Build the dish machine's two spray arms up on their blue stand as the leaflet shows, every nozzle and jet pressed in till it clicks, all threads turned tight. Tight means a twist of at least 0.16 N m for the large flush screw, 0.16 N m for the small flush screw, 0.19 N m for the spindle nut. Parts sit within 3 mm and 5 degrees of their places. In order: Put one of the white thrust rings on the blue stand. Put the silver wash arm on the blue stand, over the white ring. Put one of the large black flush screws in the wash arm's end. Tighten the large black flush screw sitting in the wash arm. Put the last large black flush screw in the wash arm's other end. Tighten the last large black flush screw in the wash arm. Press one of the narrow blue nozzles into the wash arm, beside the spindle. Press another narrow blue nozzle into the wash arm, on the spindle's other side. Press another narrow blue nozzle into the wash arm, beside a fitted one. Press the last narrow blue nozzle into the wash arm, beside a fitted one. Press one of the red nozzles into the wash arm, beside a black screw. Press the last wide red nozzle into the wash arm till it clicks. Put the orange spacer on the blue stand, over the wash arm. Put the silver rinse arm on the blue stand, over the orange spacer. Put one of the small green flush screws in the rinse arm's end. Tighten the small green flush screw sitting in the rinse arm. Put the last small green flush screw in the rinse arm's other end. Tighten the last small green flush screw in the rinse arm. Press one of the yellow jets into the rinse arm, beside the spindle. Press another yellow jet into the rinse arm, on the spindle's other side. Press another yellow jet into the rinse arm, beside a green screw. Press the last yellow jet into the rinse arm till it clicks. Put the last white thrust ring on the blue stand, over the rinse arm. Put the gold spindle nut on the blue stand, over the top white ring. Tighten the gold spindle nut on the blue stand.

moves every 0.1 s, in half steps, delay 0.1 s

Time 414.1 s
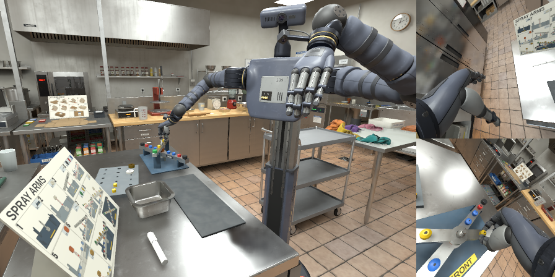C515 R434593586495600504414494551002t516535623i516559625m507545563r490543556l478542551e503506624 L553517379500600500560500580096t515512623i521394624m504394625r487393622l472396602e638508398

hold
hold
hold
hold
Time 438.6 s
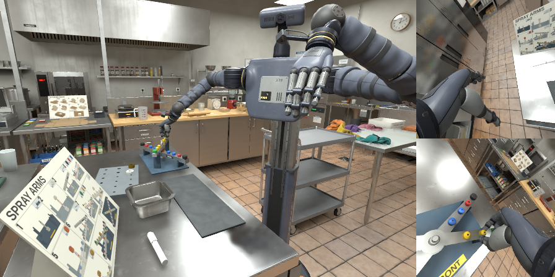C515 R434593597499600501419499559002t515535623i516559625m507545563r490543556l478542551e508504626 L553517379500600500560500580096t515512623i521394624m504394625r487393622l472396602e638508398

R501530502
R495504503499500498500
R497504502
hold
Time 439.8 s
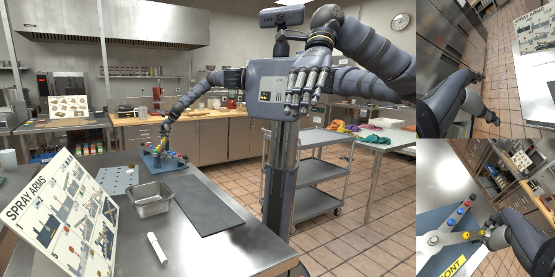C515 R434593598500600501419499559002t516535624i519559625m507545563r490543556l478542551e509504626 L553517379500600500560500580096t515512623i521394624m504394625r487393622l472396602e638508398

hold
R499504498t502519493i500480491
R500506497499498498500t501507498i499494498
R500506497499496498500t500499500i500501500
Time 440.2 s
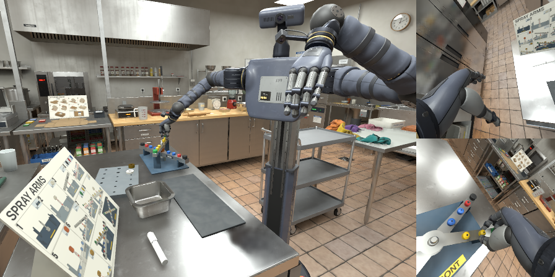C515 R434593597500600500419500558003t514535624i518560625m507545563r490543556l478542551e509504626 L552517379500600500560500580096t515512623i521394624m504394625r487393622l472396602e638508398

R502506499t501498500i501502500
R502506499499496498500t501496500i501503500
R502500499t501496500i501504500
R500478497500498500500t500488500i499513500m500499505r500498504l501498502
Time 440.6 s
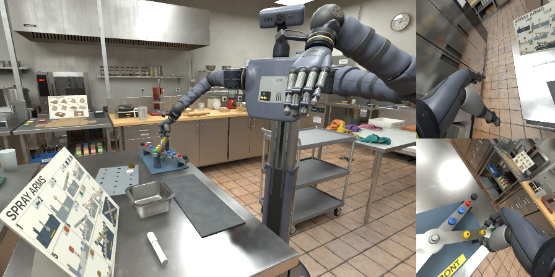C515 R434593597500600500418500557008t515531624i519563625m507545563r490543556l478542551e509503626 L552517379500600500560500580096t515512623i521394624m504394625r487393622l472396602e638508398

R495454489500496500500t500484501i498519500m500498507r500499503l500499503
R483444465500488500500i497513500m500498508r500498507l501498506
R473448436500478500500m500500506r500500504l500499504
R463460416500472500500i498500500m500501504r500499503e459502487
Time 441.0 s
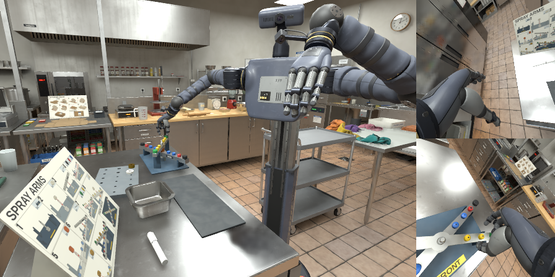C515 R430582587500600500411500546030t515516625i516579626m507543572r490541562l478540556e508499625 L553517379500600500560500580096t515512623i521394624m504394625r487393622l472396602e638508398

R459476407499470498500m499501503r500500502l500500502
R456492406499470498500r500500502
R457508408500470500500r500500502
R460526408500472500500r500500502l500500502
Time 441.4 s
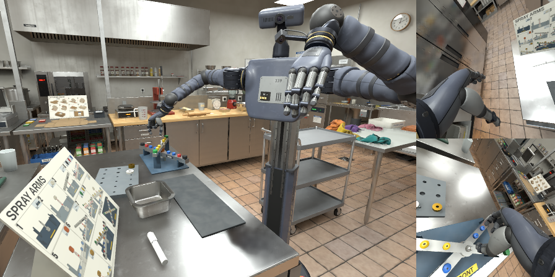C515 R421581566501600500403501525031t515515625i515579626m506543574r490541564l478540558e494501620 L552517379500600500560500580096t515512623i521394624m504394625r487393622l472396602e638508398

R464540410498474501500
R464548413498474501500r500499501
R463550416500474500500r500499501
R464552418500474500500
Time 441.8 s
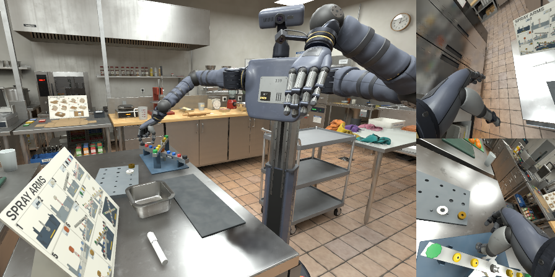C515 R415590549501600500400501508031t515515625i515579626m506543574r490540566l478539560e477503607 L552517379500600500560500580096t515512623i521394624m504394625r487393622l472396602e638508398

R465554419498474501500
R465552419498476501500
R468550422500476500500
R472544432500480500500
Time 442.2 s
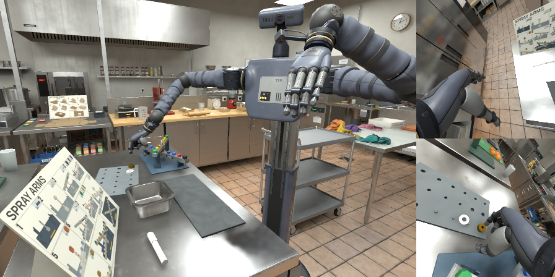C515 R408602531502600500401502489031t515515625i515579626m506543574r490540566l478540560e464506591 L552517379500600500560500580096t515512623i521394624m504394625r487393622l472396602e638508398

R478534447498484501500e467512445
R488518472e480500468
R496502491e495498489
hold
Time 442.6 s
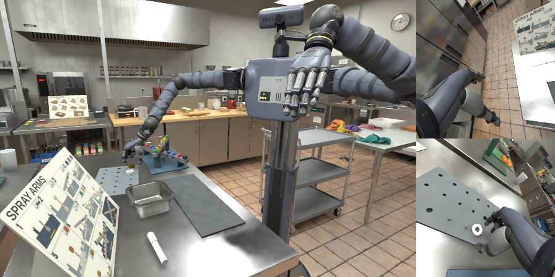C515 R405607523501600499402501482031t515515625i515579626m506543574r490540566l478540560e460507583 L552517379500600500560500580096t515512623i521394624m504394625r487393622l472396602e638508398

hold
R490512497
R481526491
R480534489500498500500
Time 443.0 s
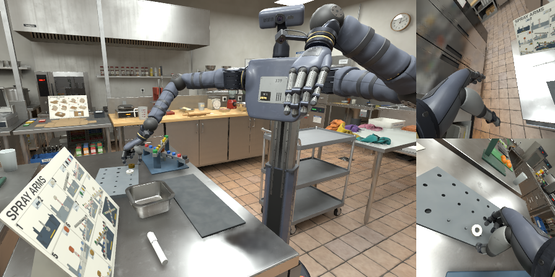C515 R403610523501600499402501482031t515515625i515579626m506543574r490540566l478540560e458508580 L552517379500600500560500580096t515512623i521394624m504394625r487393622l472396602e638508398

R484534491
R492530496
R499524498
R500514500
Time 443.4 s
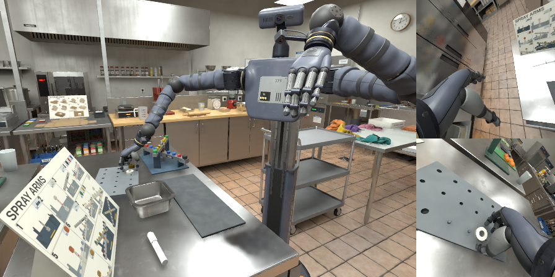C515 R401616522501600499402501481031t515515625i515579626m506543574r490540566l478540560e457511574 L552517379500600500560500580096t515512623i521394624m504394625r487393622l472396602e638508398

hold
hold
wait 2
Rt500504500i500496500
R499502498t500505500i500495500
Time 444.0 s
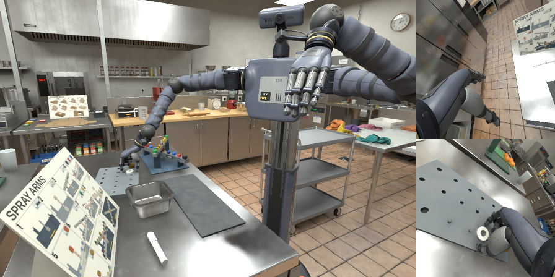C515 R401617522501600499402501481030t515516625i515578626m506543574r490540566l478540560e457512574 L552517379500600500560500580096t515512623i521394624m504394625r487393622l472396602e638508398

Rt500505500
Rt500505500i500495500
Rt500504500i500494500
Rt500504500
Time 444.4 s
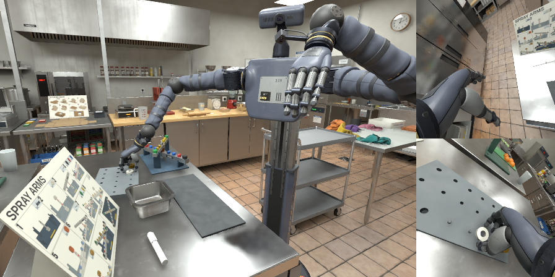C515 R401617521501600499402501481022t515522625i515574626m506543574r490540566l478540560e456512574 L552517379500600500560500580096t515512623i521394624m504394625r487393622l472396602e638508398

Rt500504500i500494500
Rt500505500i500494500
Rt500505500i500493500
Rt499501499i500497499
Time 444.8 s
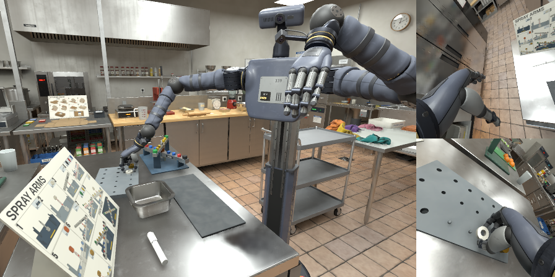C515 R401616521501600499402501481017t516525625i515571626m506543574r490540566l478540560e456512574 L552517379500600500560500580096t515512623i521394624m504394625r487393622l472396602e638508398

Rt500506498i501491498m500500499r500500499l501500499
Rt501511497i502486496m501500497r500500497l501500497
Rt501515496i502484496
Rm500500497r500500497
